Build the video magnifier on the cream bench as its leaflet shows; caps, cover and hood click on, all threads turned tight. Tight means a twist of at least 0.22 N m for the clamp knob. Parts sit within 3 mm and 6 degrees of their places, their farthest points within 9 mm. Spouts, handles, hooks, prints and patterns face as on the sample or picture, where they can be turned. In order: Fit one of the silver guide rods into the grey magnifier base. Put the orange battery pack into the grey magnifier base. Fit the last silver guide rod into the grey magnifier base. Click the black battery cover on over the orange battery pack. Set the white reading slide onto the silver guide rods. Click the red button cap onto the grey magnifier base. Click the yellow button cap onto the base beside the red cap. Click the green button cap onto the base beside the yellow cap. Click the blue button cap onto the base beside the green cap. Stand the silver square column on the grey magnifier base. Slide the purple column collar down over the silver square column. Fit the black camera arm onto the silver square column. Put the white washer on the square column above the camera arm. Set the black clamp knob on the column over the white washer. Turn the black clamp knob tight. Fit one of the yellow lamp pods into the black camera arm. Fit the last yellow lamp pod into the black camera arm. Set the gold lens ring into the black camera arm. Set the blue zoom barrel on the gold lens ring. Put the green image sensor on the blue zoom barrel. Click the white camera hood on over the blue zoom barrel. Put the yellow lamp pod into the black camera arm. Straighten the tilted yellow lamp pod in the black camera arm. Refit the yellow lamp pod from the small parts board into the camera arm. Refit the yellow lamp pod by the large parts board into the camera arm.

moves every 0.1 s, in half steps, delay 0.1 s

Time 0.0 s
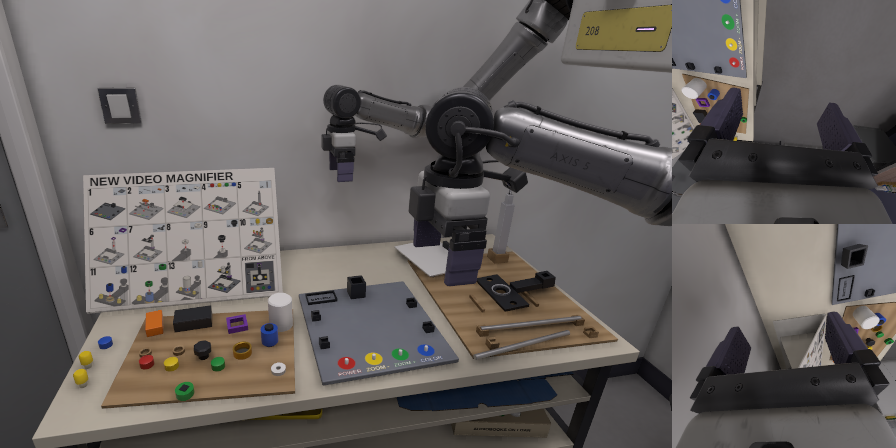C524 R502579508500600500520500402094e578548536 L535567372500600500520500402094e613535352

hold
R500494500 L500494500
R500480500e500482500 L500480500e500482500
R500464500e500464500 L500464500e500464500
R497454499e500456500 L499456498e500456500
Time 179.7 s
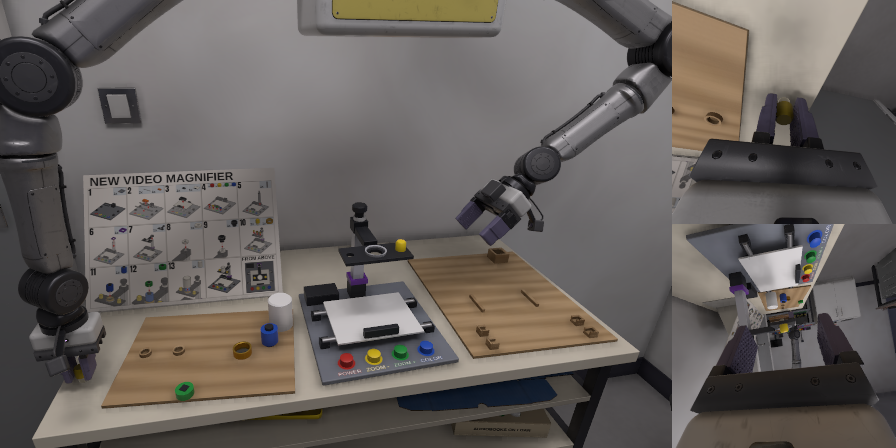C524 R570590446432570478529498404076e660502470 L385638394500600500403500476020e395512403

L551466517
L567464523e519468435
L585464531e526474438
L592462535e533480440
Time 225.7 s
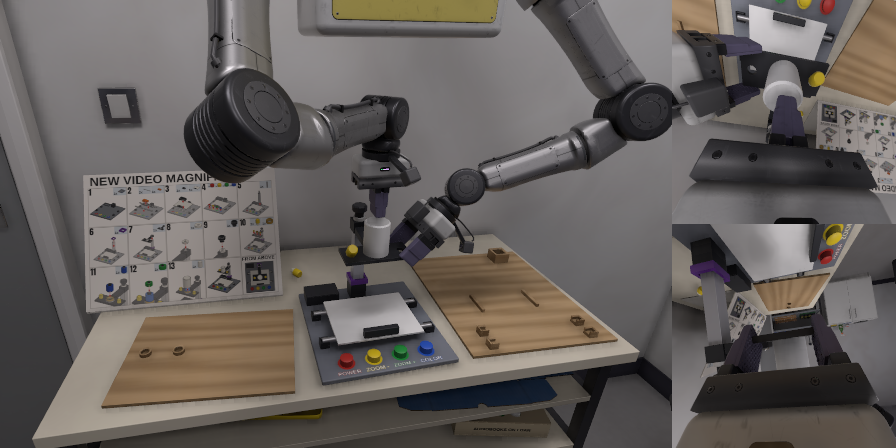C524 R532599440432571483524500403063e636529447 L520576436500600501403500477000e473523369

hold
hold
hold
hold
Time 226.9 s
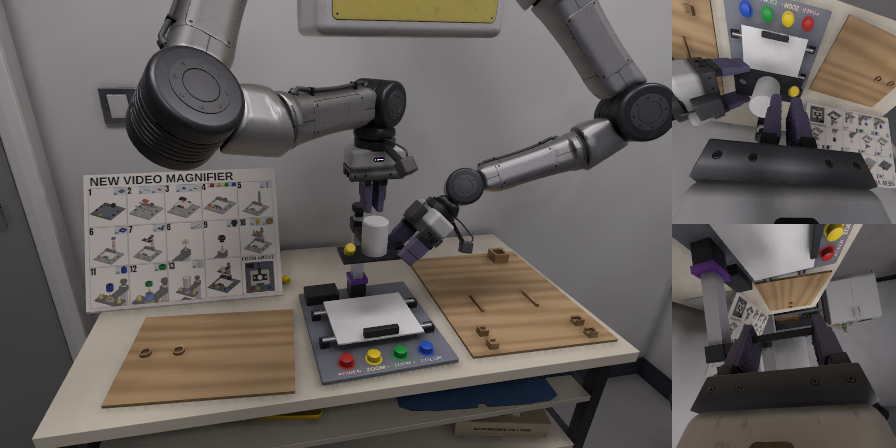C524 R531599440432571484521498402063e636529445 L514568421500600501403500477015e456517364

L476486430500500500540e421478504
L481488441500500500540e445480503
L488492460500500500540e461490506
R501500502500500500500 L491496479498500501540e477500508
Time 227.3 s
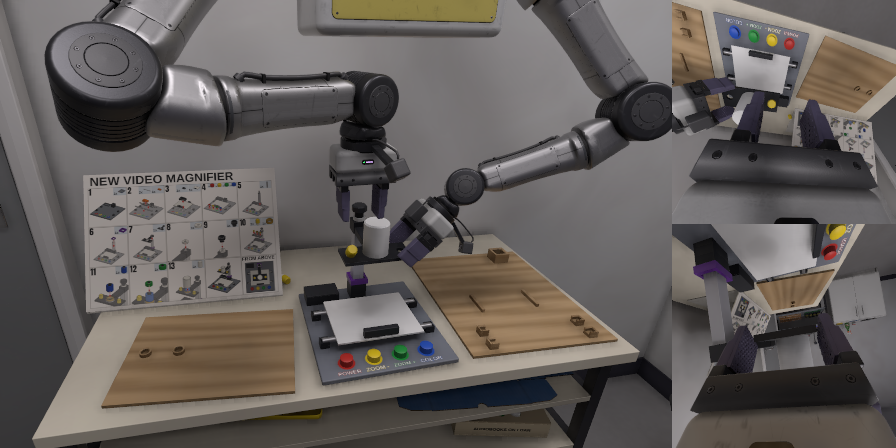C524 R531599440431571485519499402076e636529444 L509565405500600501403500477051e438512364

L496498491498500501534e489502505
R500500500
hold
hold
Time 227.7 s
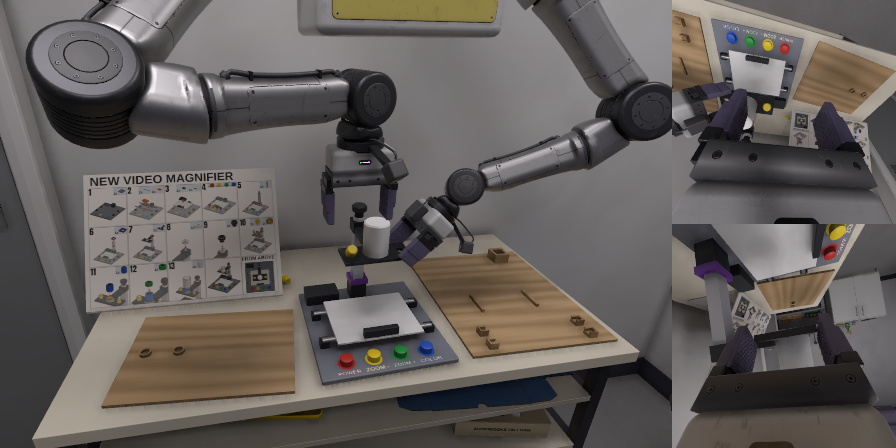C524 R531599440431571486519499402076e636529444 L508564402499600501403500477087e435512365

hold
R510490501
R522476505
R537462509
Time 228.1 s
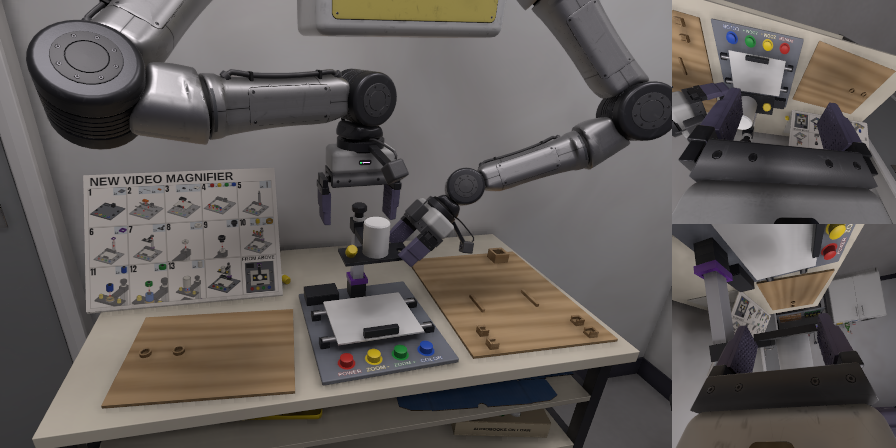C524 R532598440431571485519499402076e636528445 L508564402499600501403500477094e435512365

R545454514
R536462534500498500500
R517478556502496499468e523492550
R496498582502494499500e502514568
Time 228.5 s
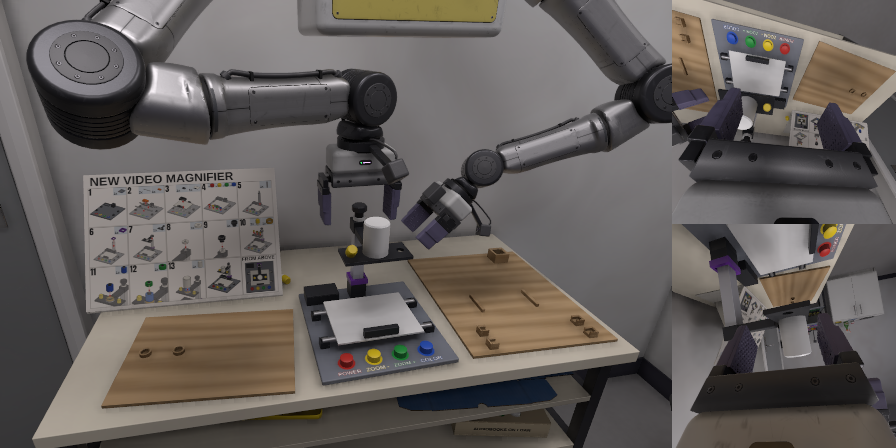C524 R540590444432571485520498402076e645521449 L508564402500600501403500477094e435512365

R481510596502492499500e488528587
R477516604501490497500e479530595
R477516604501490497500
R475516605501490497500
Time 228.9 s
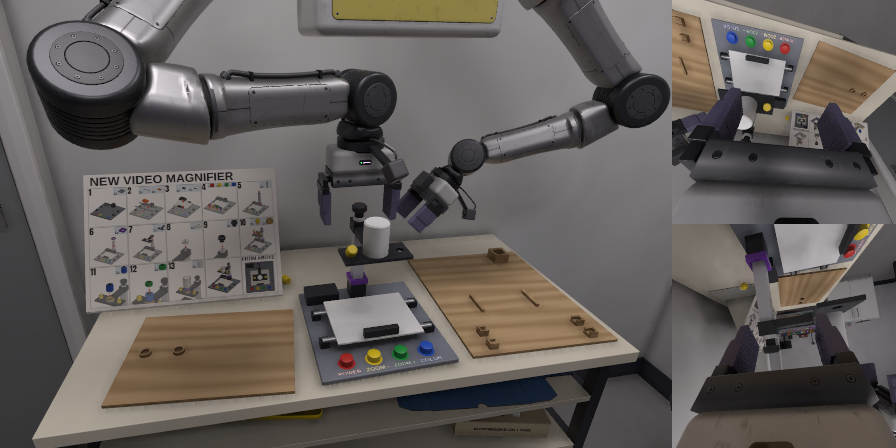C524 R538591464434573482525499403066e643525467 L508564402499600501403500477094e435512365

R471518602502490496500
R459522594502490496500
R445528581502490496500
R429532563502488496500
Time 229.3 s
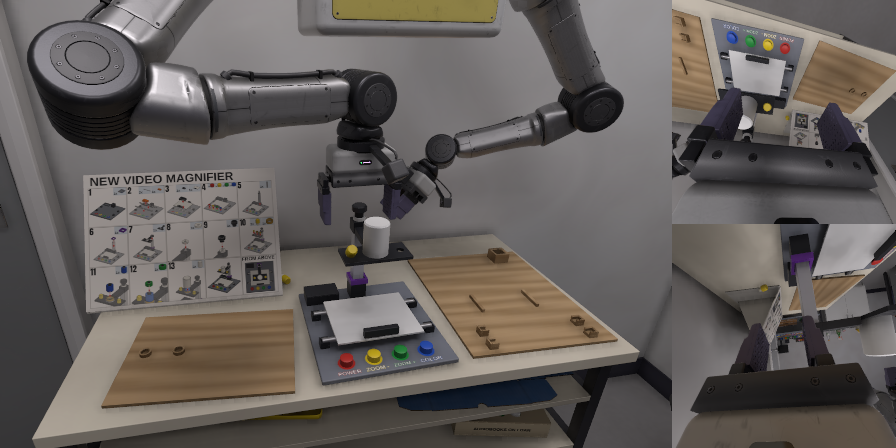C524 R531595486437574478533499405044e635530486 L508564402499600501403500477094e435512365

R415536546502488496500
R406538521501490497500
R403538501502490499500
R400538486503490498500
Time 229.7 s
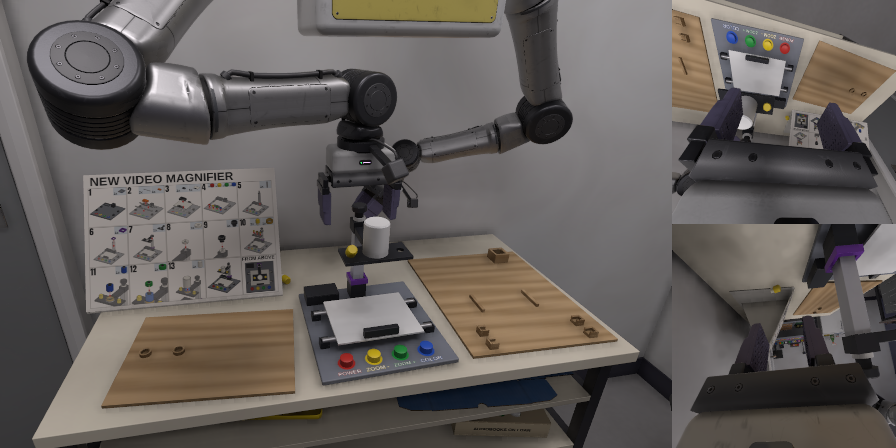C524 R513603496441576473541500409044e616540496 L508564402499600501403500477094e435512365

R401536481502492496500
R404536477502492496500
R408536479502492496500
R419530481501492497500
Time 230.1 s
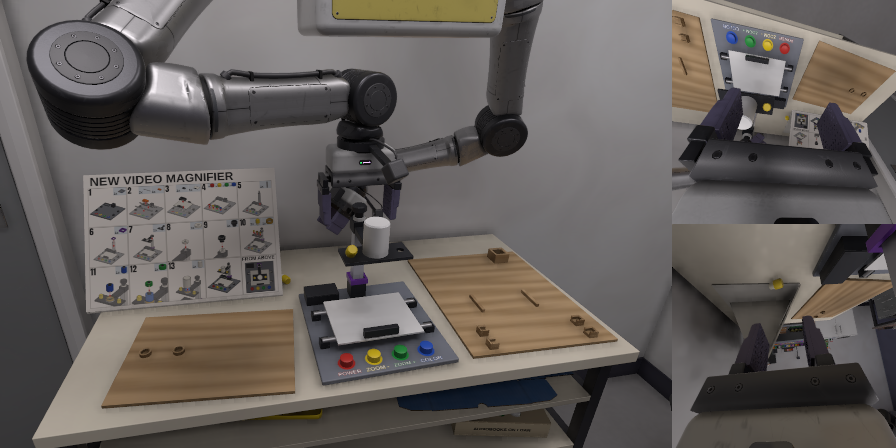C524 R491611492444578470547500412044e593547496 L508564402499600501403499477094e435512365

R434524486502494499500
R456516488502496499500
R474510493
R490504499
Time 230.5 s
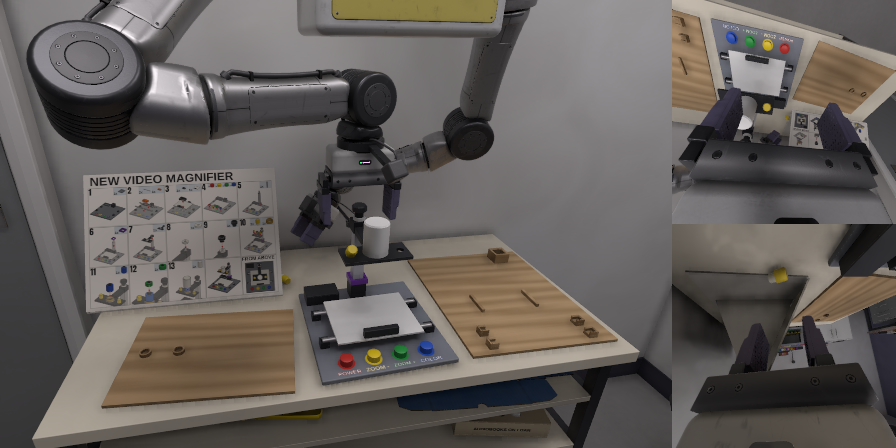C524 R476617489447579468552500414044e576549495 L508564402499600501403499477094e435512365

hold
R500500500
hold
hold
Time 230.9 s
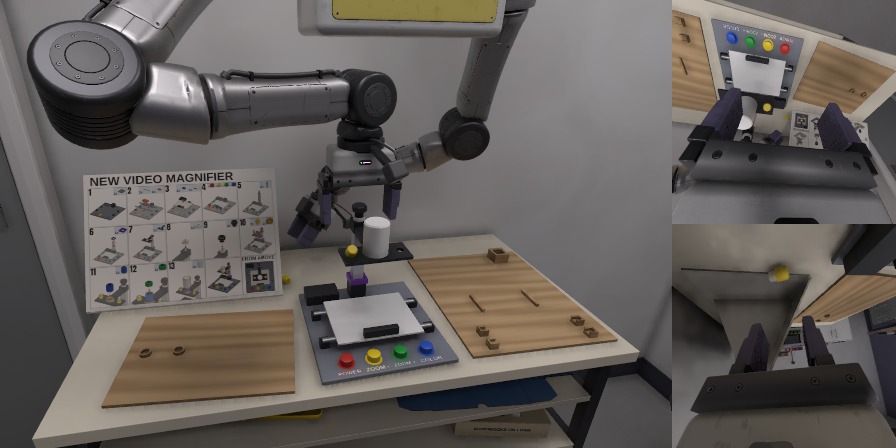C524 R475617489447579468552500414044e574549495 L508564402499600501403500477094e435512365

R500508500e500512493 L500510500e499508498
R500526500e500528493 L500526500e499526498
R501542497e499540498 L500540500e498540501
R500550500e497542499 L500550500e498544501
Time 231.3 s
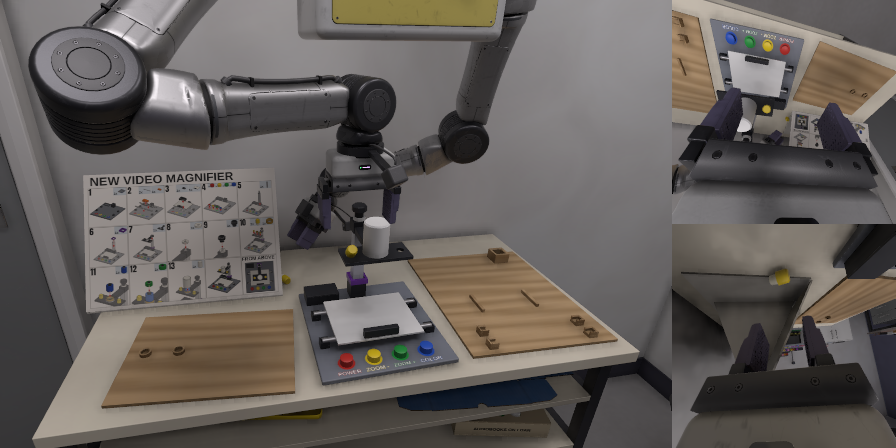C524 R474620489447579468552500414044e574551494 L508567402499600501403500477094e435514365

R501548502e497542499 L500548500e498542501
R500544500e497540499 L500544500e498542501
R500540500e500540500 L500538500e500538500
R500530500e504540502 L500530500e501536497
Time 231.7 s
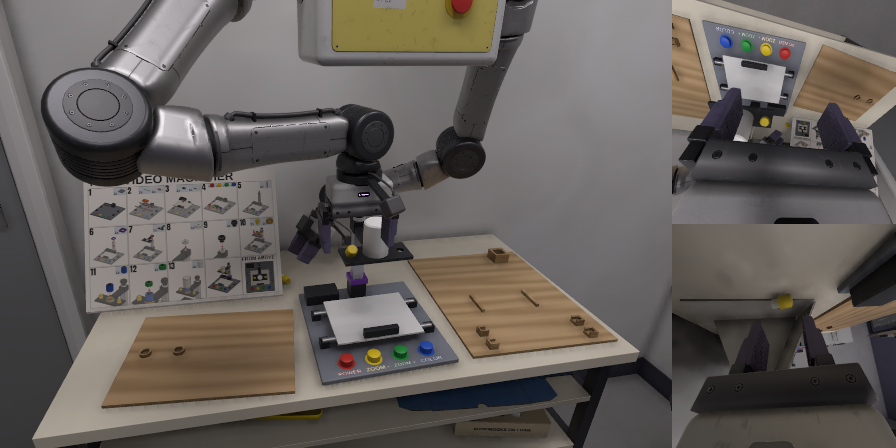C524 R475631489447579468552500414044e573561494 L508577402499600501403500477094e435524366

R500514500e507530503 L500516500e499524496
hold
R500500500
L500500500
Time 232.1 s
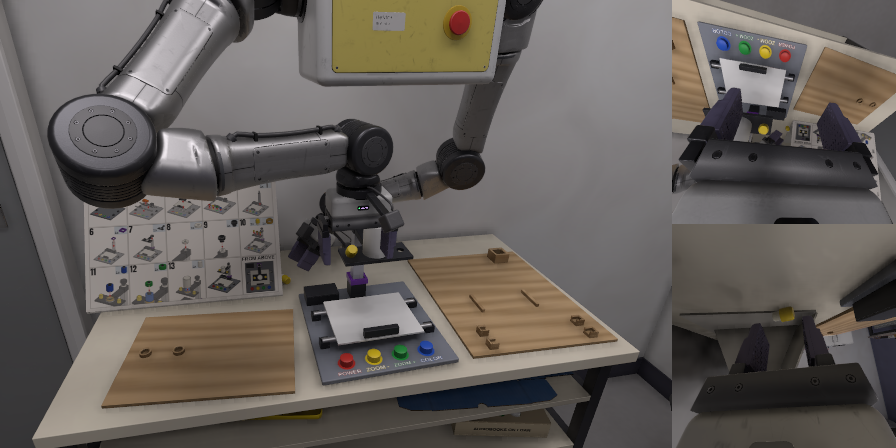C524 R475634489447579468552500414044e574567494 L508582402499600501403500477094e435529365

hold
R500500500500500500497
R493502497500496500500
R487506494500492500500
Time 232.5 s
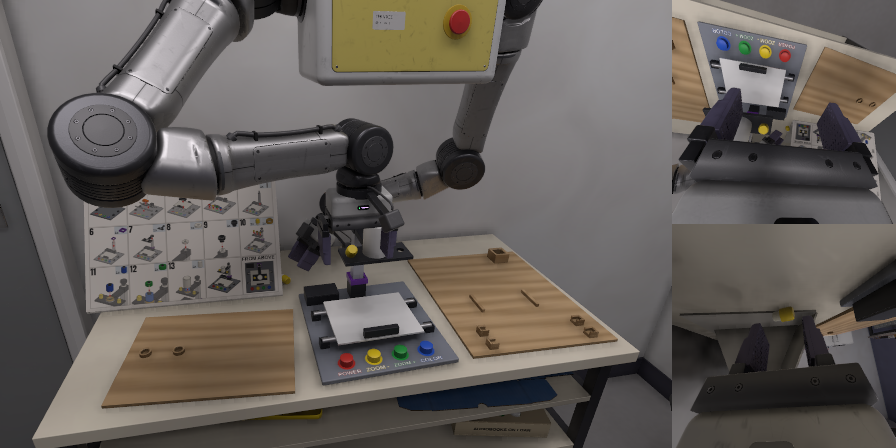C524 R474635489447579468552500414044e574566494 L508581402499600501403500477094e435529365

R477510491498486501500
R471516488498484501500
R471516488498486501500
R478514488500490500500
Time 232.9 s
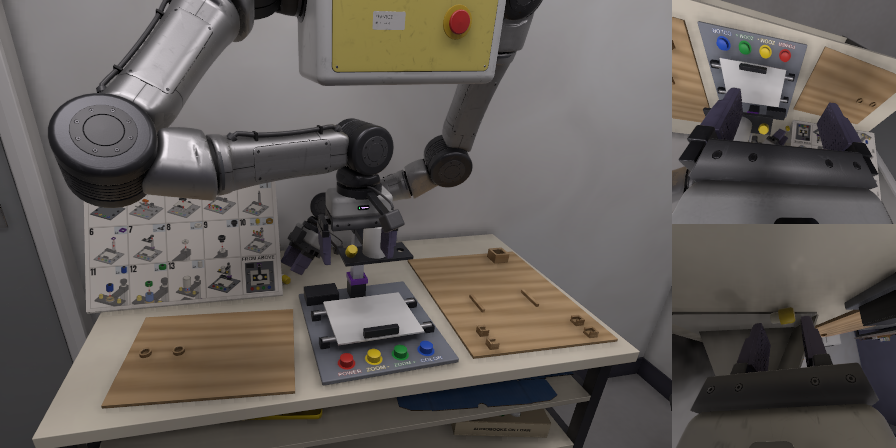C524 R469637486450578462560500420041e567565495 L508582402499600501403500477094e435529365

R483514489500496500500
R486516490
R488516489
R489514490
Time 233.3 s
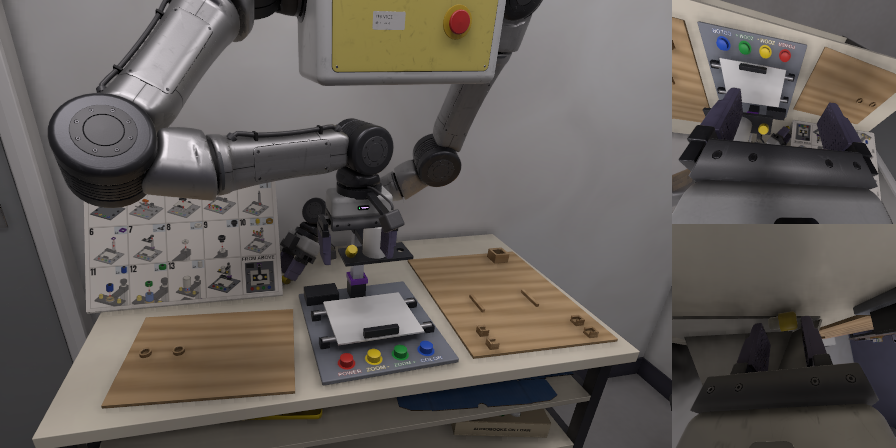C524 R465641484451578460563500422041e559565494 L508582402499600501403500477094e435529365

R494508494
hold
R500500500
R500500500500500500488
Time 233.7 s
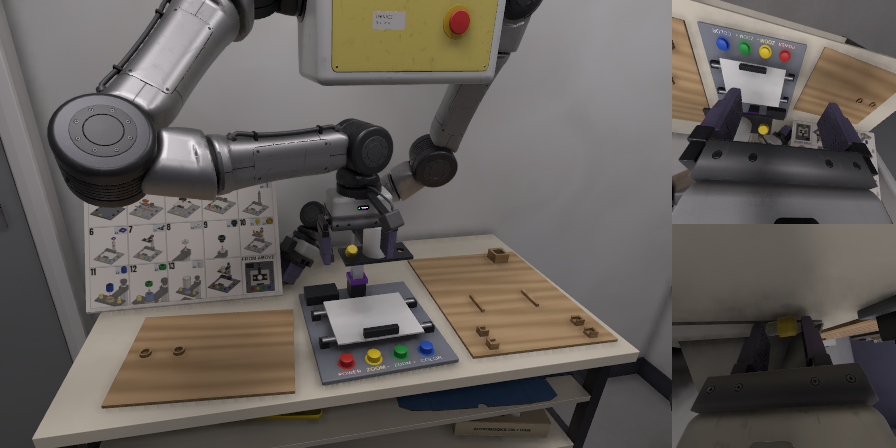C524 R464642483451578461563500422041e557565493 L508582402499600501403500477094e435529365

hold
hold
hold
hold
hold
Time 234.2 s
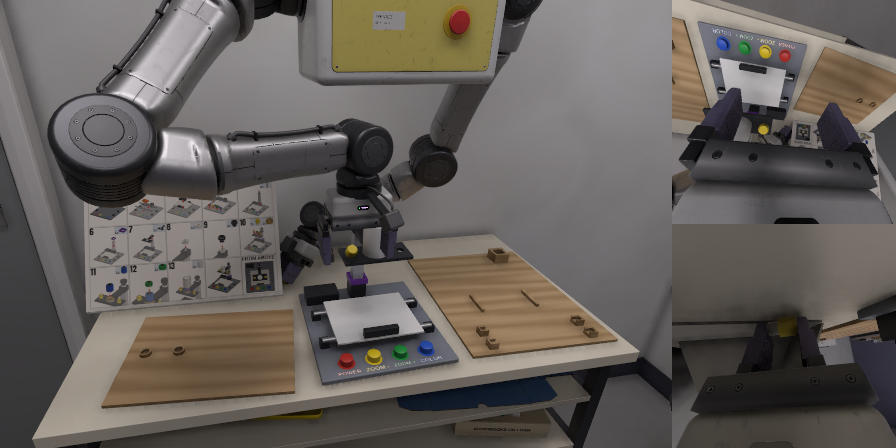C524 R464642483451578460563500422032e557565493 L508582402499600501403500477094e435529365

R502496503
R510488508500500500496
R519482514
R528478520
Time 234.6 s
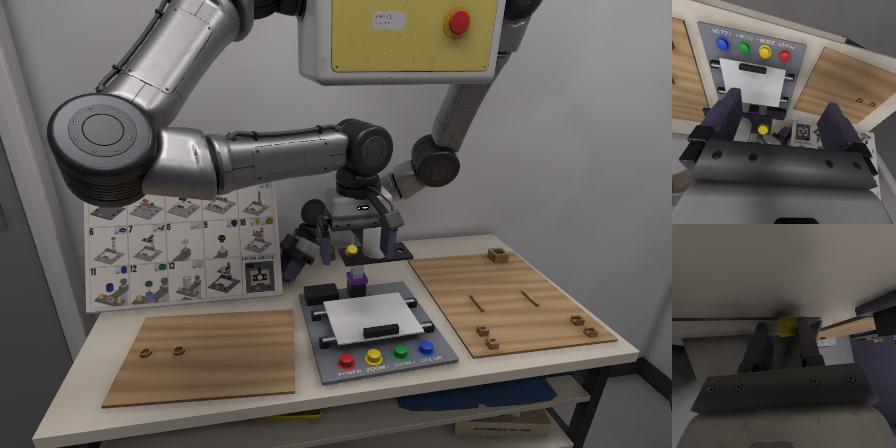C524 R466640484451578461563500422031e558565493 L508582402499600501403500477094e435529365

R533476521501502497500
R541480519501506494500
R554482520503512491500
R577480523505518485500
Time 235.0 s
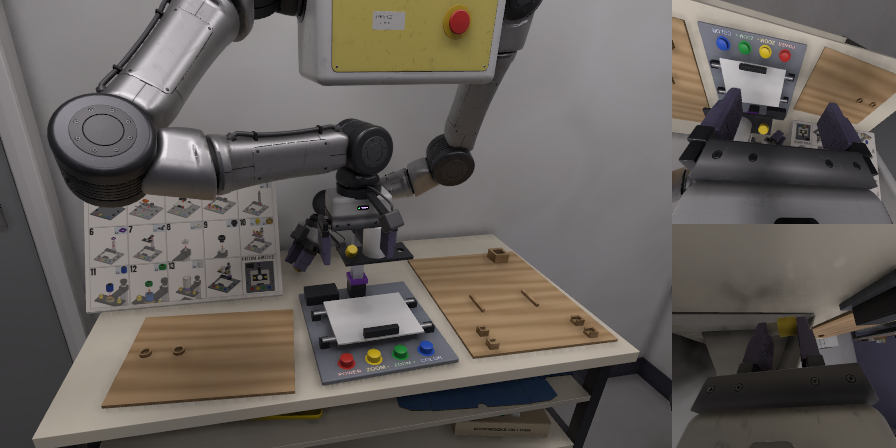C524 R474636489452580463560499420031e568565497 L508582402499600501403500477094e435529365

R598480529504522481500
R607482528505526478500
R609486524505526478500
R610490522506526477500
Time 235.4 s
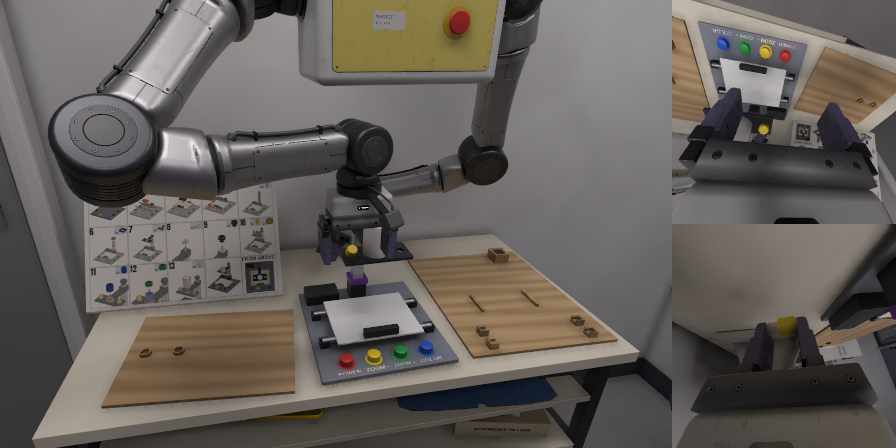C524 R495631495459588474544494410031e588565498 L508582402500600501403500477094e435529365

R613494519506526477500
R614498517506526477500
R612502515505526478500
R611502513505526478500
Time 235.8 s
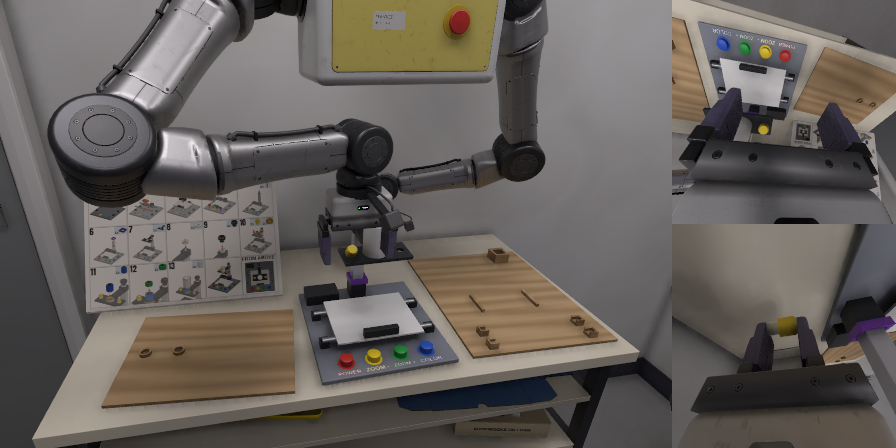C524 R520630499471595486524493403031e608561494 L508582402499600501403500477094e435529365

R614502509506526477500
R614502507507526478500
R613504501507526478500
R613508493506526477500
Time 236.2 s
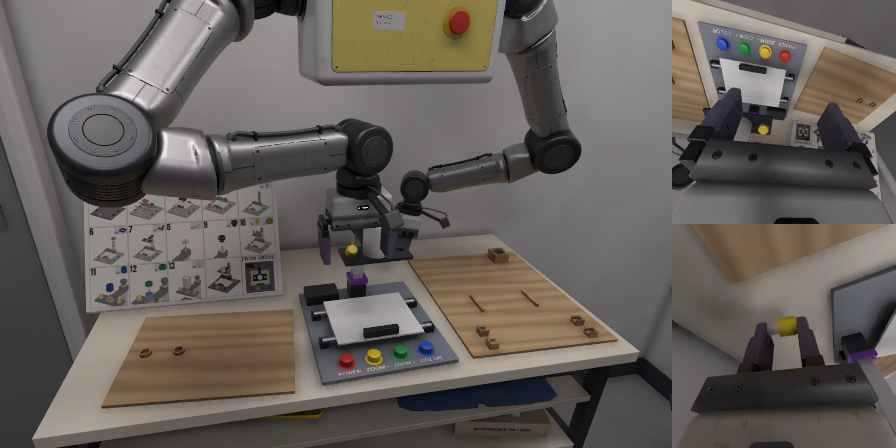C524 R545630501485599495503495400031e624555489 L508582402499600501403500477094e435529365

R602514488505522478500
R579528486503518483500
R553536489502512489500
R524532494501506494500
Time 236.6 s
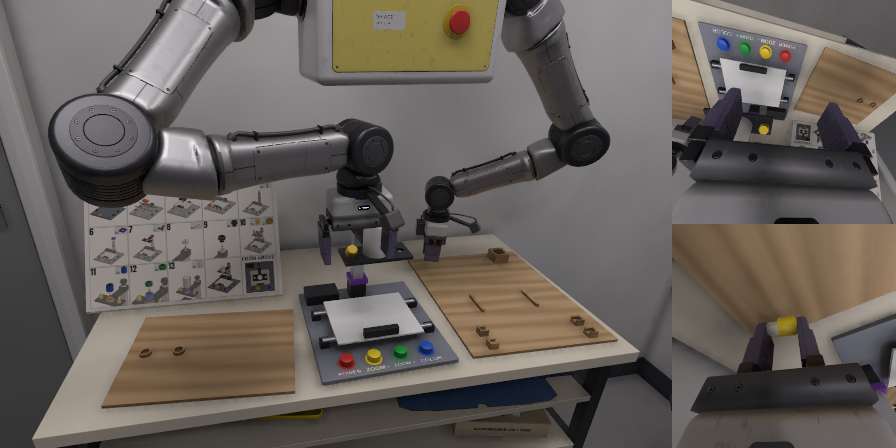C524 R565635498499600499487499401031e635549484 L508582402499600501403500477094e435529365

R506522498
R500512500
hold
hold
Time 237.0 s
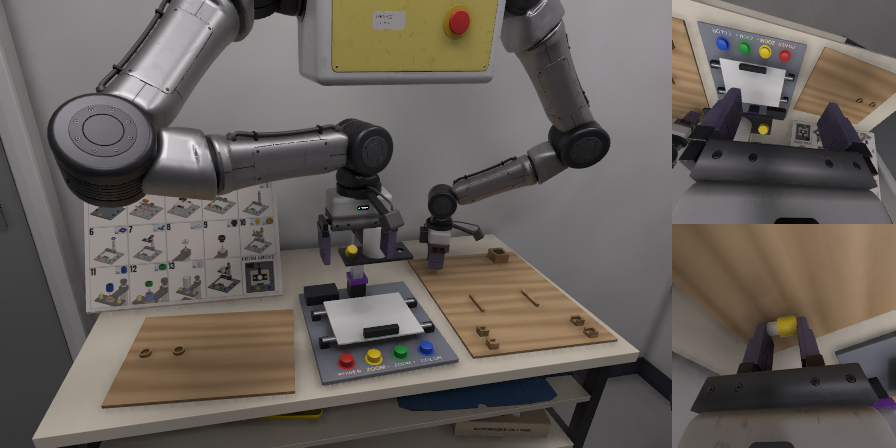C524 R567639498501600500485500401031e635549482 L508582402499600501403500477094e435529365

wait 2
R498506501
R498512501
R500514500
R500512500
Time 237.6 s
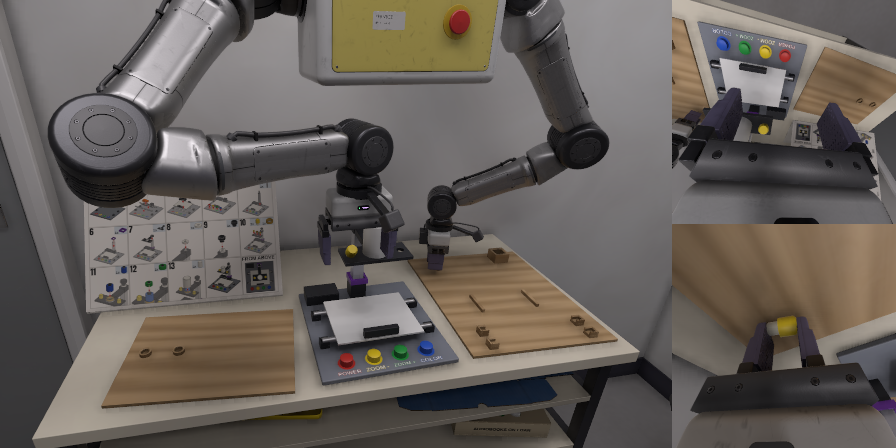C524 R567640498500600500485500401031e634550482 L508582402499600501403500477094e435529365

R502508499
R500502500500500500511
hold
R500500500
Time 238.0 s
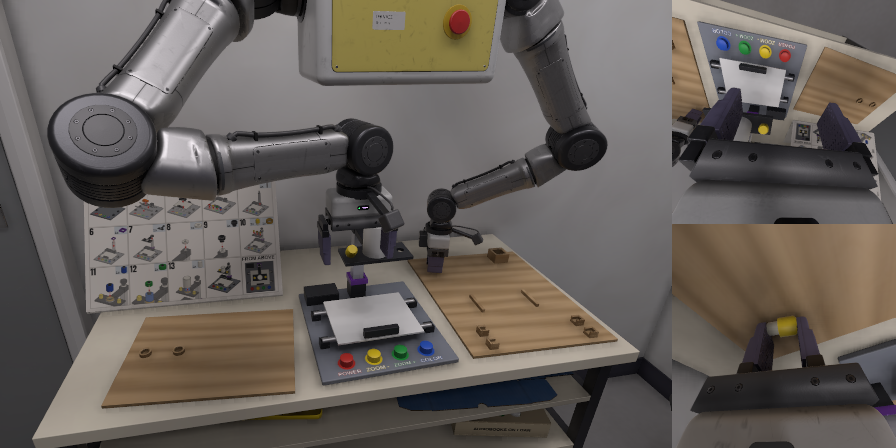C524 R567642498500600500485500401031e633550482 L508582402499600501403500477094e435529365

hold
R500498500
R500488500
R500476500502498499500
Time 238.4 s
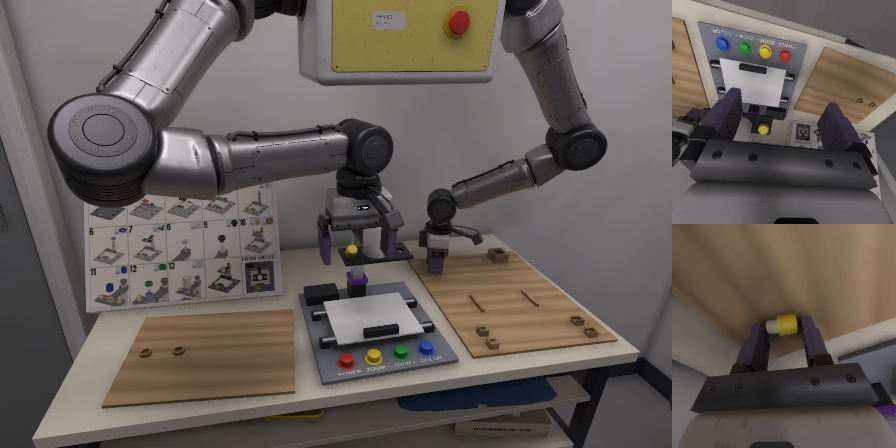C524 R567642498500600500485500401042e633550482 L508582402499600501403500477094e435529365

R503474501504494495500
R502478499506488491500
R502482499510480486500
R503486498513474484500
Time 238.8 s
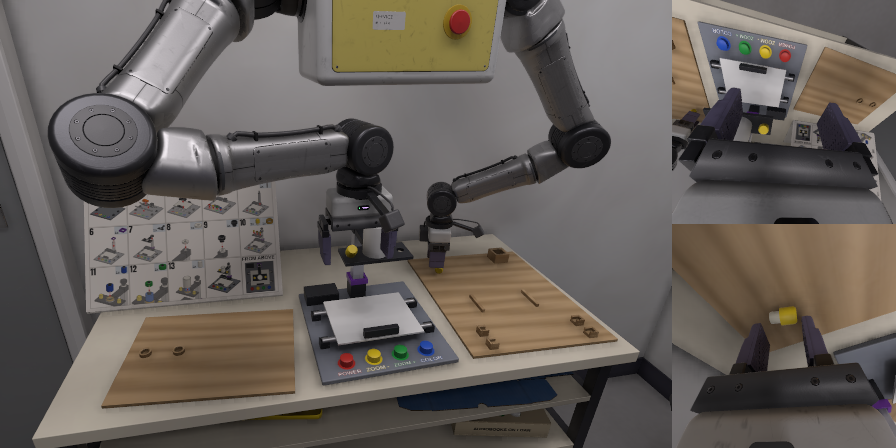C524 R567637498504600502490503401042e635549482 L508582402499600501403500477094e435529365

R503490498513472484500
R503492498514472481494
R503494501514474481500
R503494498514474481500
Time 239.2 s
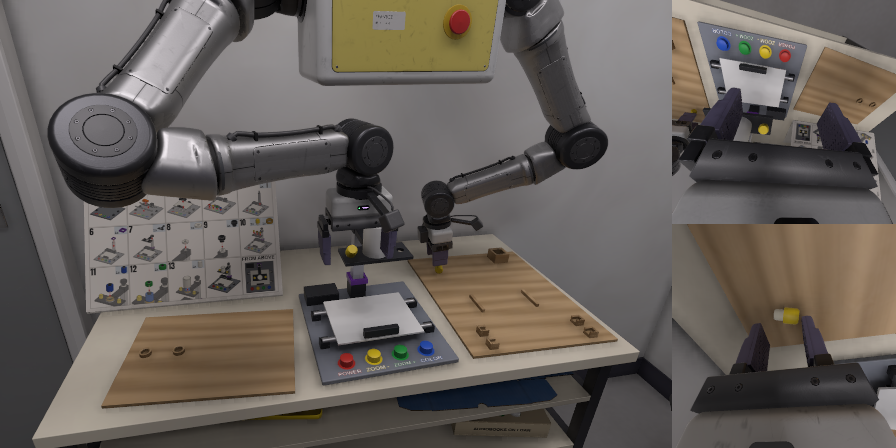C524 R568634497515598515512513402042e633550483 L508582402499600501403500477094e435529365

R505494497514472481500
R503494498514472481500
R503496501514472481500
R503496501514474481500
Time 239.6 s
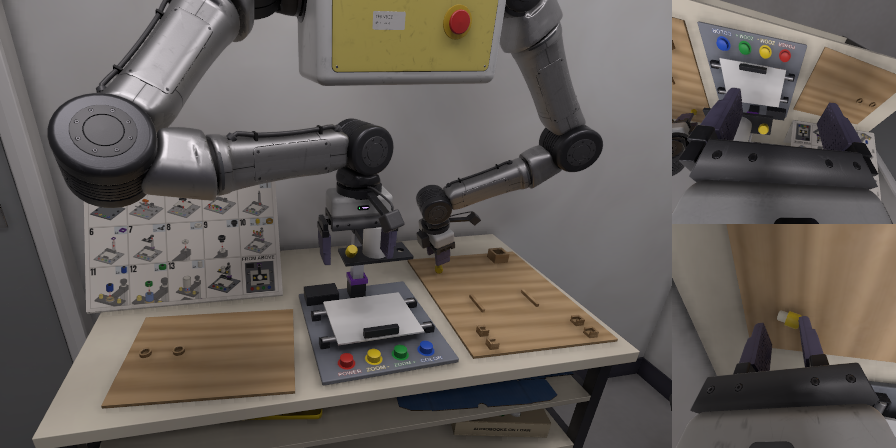C524 R569633497524593529534520408036e631552483 L508582402499600501403500477094e435529365

R502494499514474481500
R501494497512472482500
R502496499512472482500
R502496499514474481500
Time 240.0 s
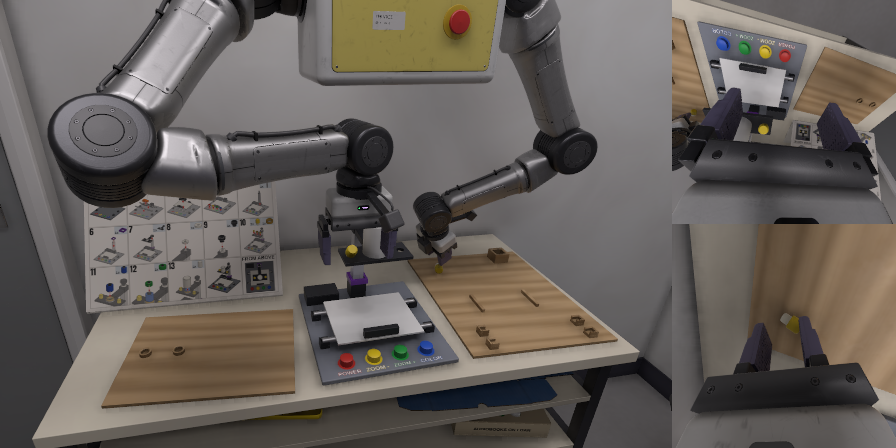C524 R569632497529585544555523420036e628554483 L508582402499600501403500477094e435529365

R502494499514474481500
R500494500514472481500
R500494500514472481500e488506510
R501496497514474481500
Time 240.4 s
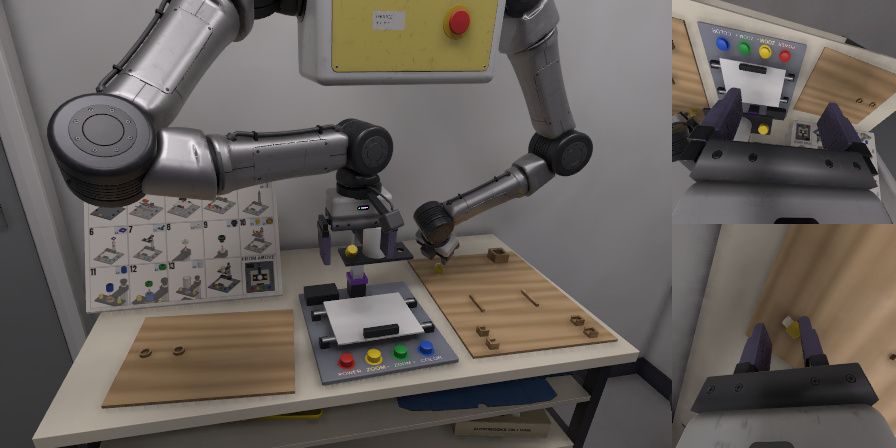C524 R570630497529576559574521436036e626555483 L508582402499600501403500477094e435529365

R499496498514474481500
R499496498512472482500
R500496500512472482500
R502498499514474481500
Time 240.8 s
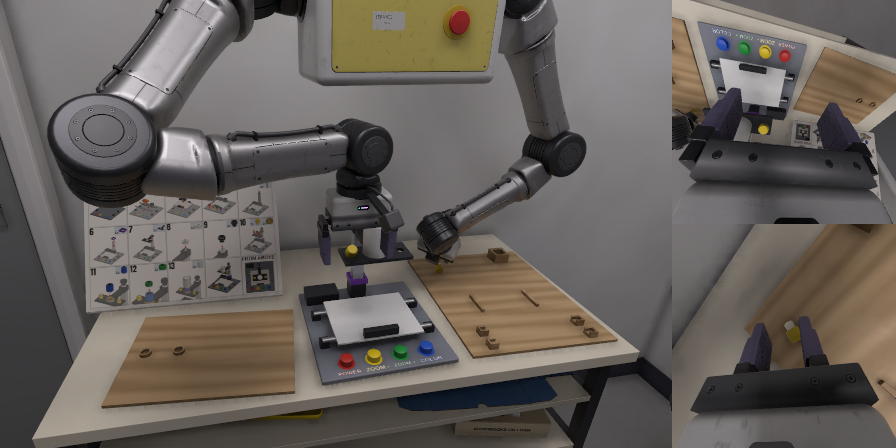C524 R569629496525565572588515455036e624556485 L508582402499600501403500477094e435529365

R499498496514474481500
R498500497512474482500
R497504499510478486500
R500506500510482489500
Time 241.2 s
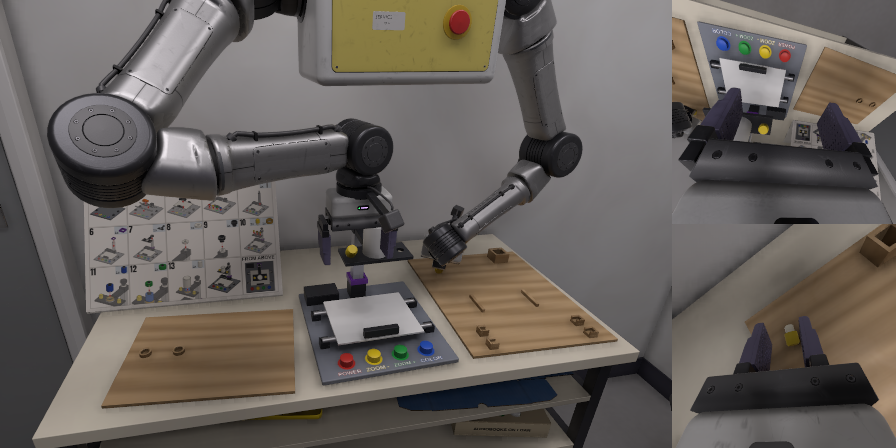C524 R569629496518554582597506475036e622557485 L508582402499600501403500477094e435529365

R499508498506488491500
R499508498504492495500
R500506500
hold
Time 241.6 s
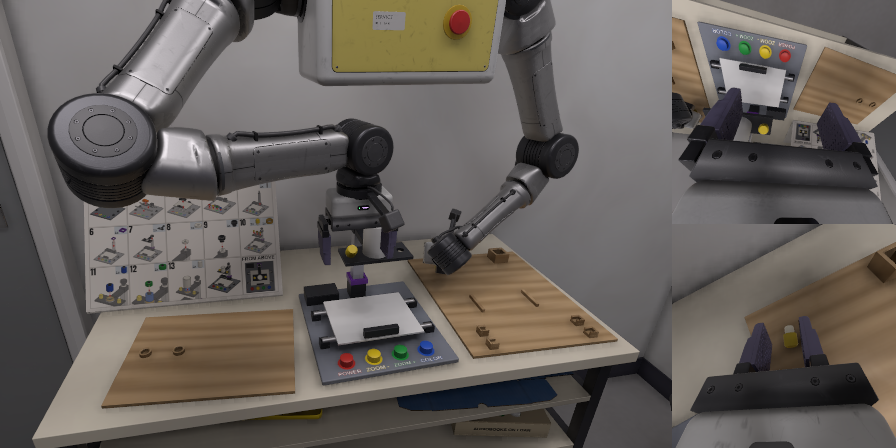C524 R569631496513548587599501485036e620558485 L508582402499600501403500477094e435529365

hold
hold
hold
R502510499499498498500
R505520497
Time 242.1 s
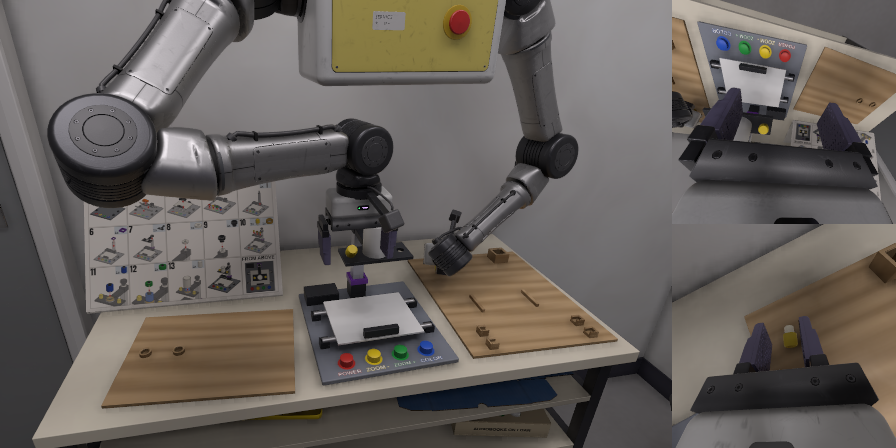C524 R569631496512548587599501486036e620558485 L508582402499600501403500477094e435529365

R503530498
R502536499
R500530500
R500520500
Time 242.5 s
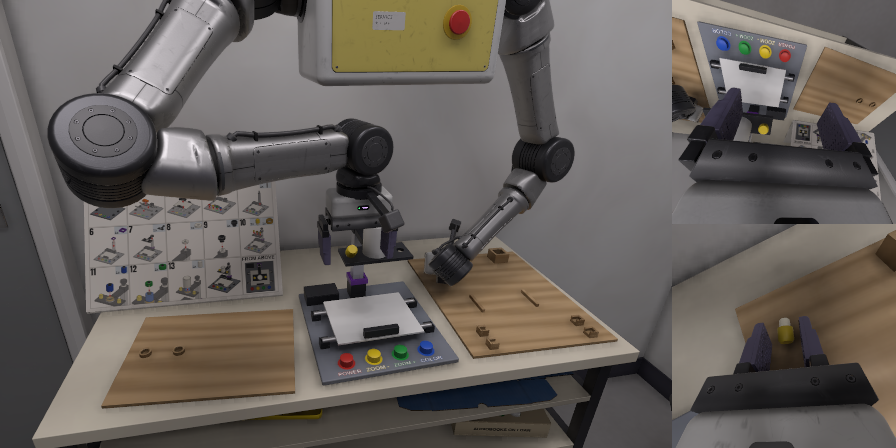C524 R570638495512548587599500486036e618560484 L508582402499600501403500477094e435529365

R500510500
hold
hold
R500500500499500498481
hold
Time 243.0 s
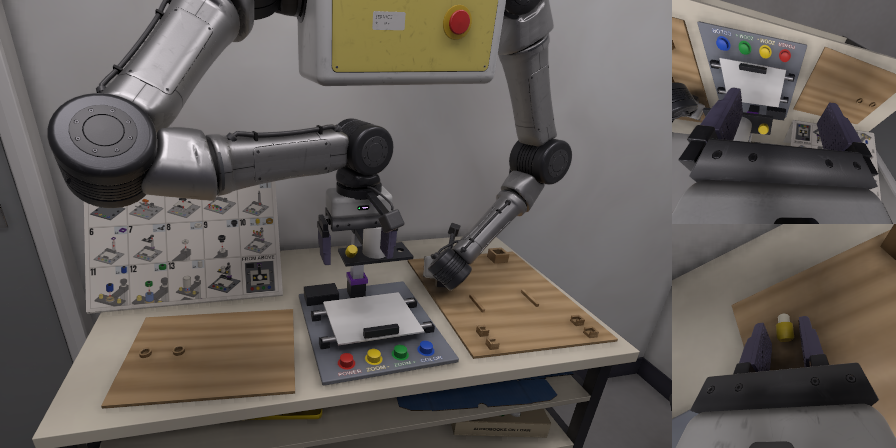C524 R570640495512548587599500486036e616561483 L508582402499600501403500477094e435529365

hold
hold
hold
hold
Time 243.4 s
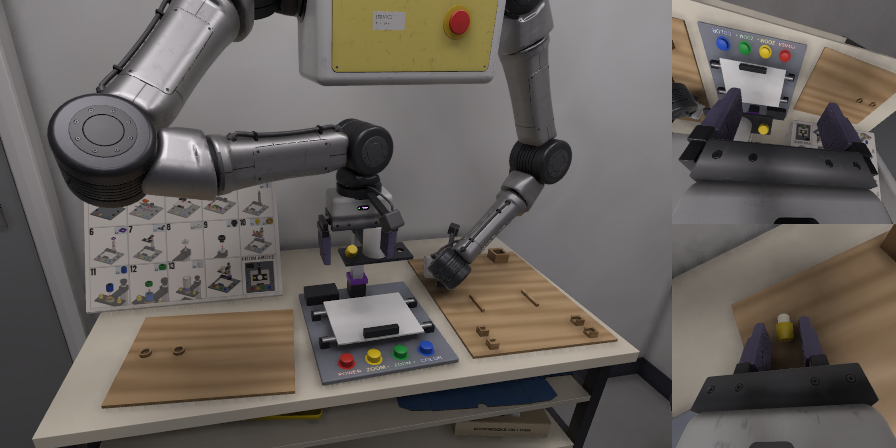C524 R570640495512549587599499486034e616561483 L508582402499600501403500477094e435529365

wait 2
R500500500500500500495
hold
R500498500
R500486500e507494510
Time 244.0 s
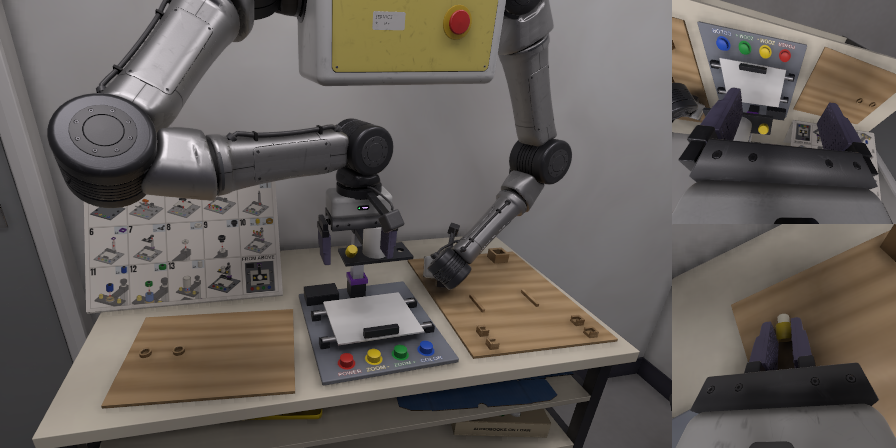C524 R570640495512549587599499486020e616561483 L508582402499600501403500477094e435529365

R499468498499500503500e517488515
R495444492493504507500e530482514
R490428480488510510500e539478508
R484428472482514516500e534480501
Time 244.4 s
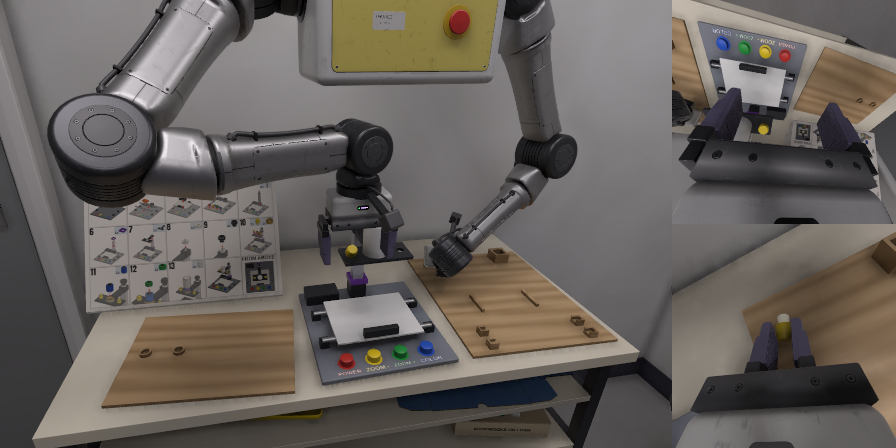C524 R569631494512553584599502484020e620558485 L508582402499600501403500477094e435529365

R480438465480516520500e526486495
R478450462478518521500
R478458462476520523500
R478464462476518523500
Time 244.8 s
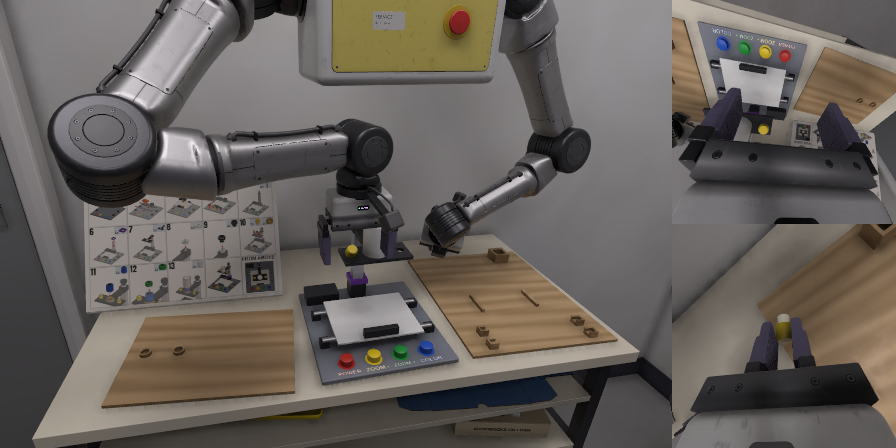C524 R565618486513567573595513471020e626555485 L508582402499600501403500477094e435529365

R478468462478518521500
R478470462477518520500
R475470461475518521500
R476472463476518523500
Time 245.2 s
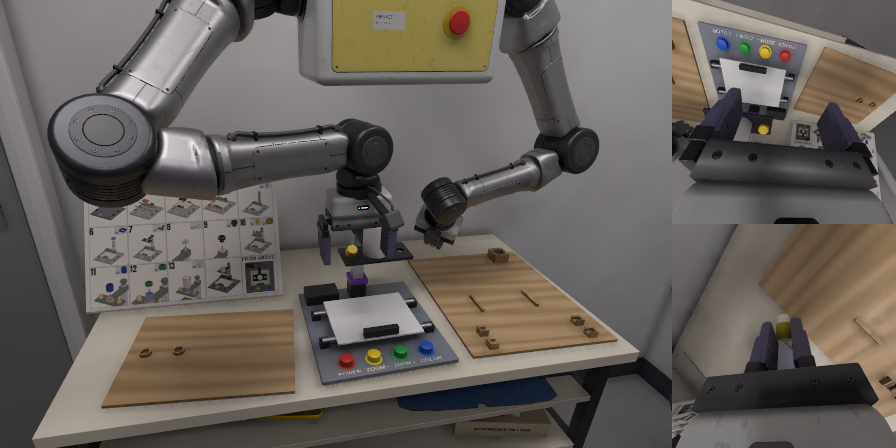C524 R560611478510581558587521455020e628554481 L508582402499600501403500477094e435529365

R478474462476518523500
R478474462478518521500
R475474461476518523500
R473474463476518523500
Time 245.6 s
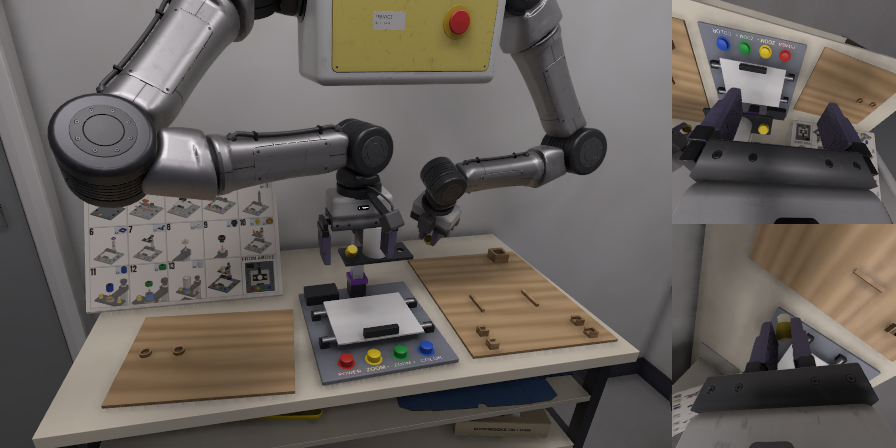C524 R554605469503591541575526439020e630554477 L508582402499600501403500477094e435529365

R475472461475518521500
R476472463477518520500e502498489
R475472461478518521500e505498490
R475472461476518523500
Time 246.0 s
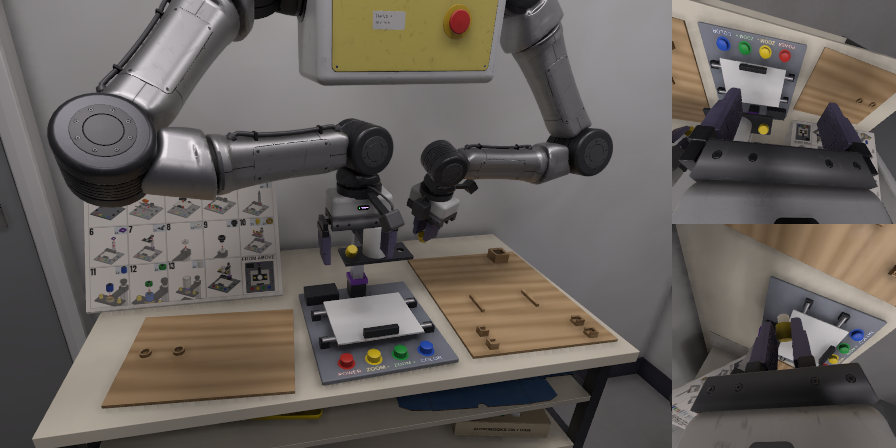C524 R549598461492597525561524425020e631553474 L508581402499600501403500477094e435529365

R475474461476518523500
R474474464476518523500
R474474464476518523500
R476474463475516521500
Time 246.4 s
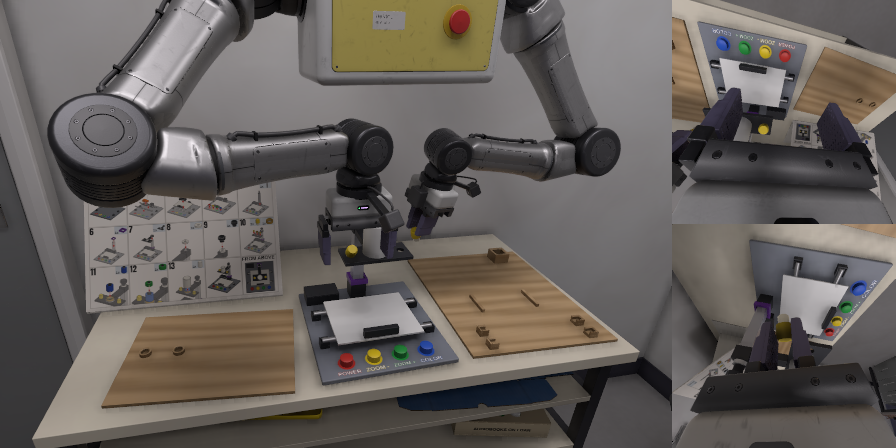C524 R543592453478597509546519413020e632552470 L508582402499600501403500477094e435529365

R475476461475516521500
R474480464478518521500
R475484466478518521500
R478490469480514518500
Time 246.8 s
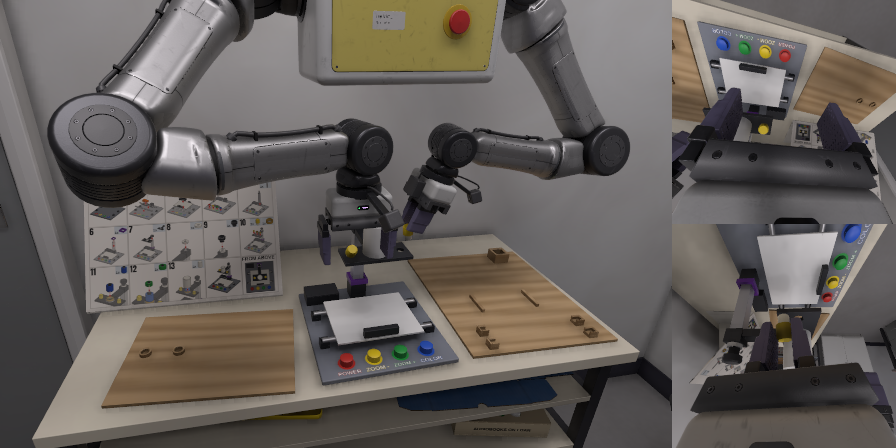C524 R537588445463593496532509406020e634551465 L508582402499600501403500477094e435529365

R482498476485512514500
R489508483489508509500
R496514491494504506500
R499510498498502504500
